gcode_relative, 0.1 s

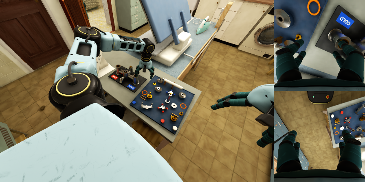R 410 -17 332, 0 0 -100, 0 100 0, 112, tips 19 -66 131, 19 66 131, -19 66 131, -19 -66 131. L 461 473 89, 0 0 -100, -71 71 0, 86, tips 18 55 130, 19 -47 131, -19 -47 131, -19 47 131. Base. Head 54 53. Camera 96 65 634, 35 48 -81, 81 -59 0

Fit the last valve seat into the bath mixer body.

T2 G91 G1 X0.0 Y0.0 Z0.0 A0.0 B0.0 C0.0 S66.5
T2 M100 (thumb) 0.4 -2.0 0.6
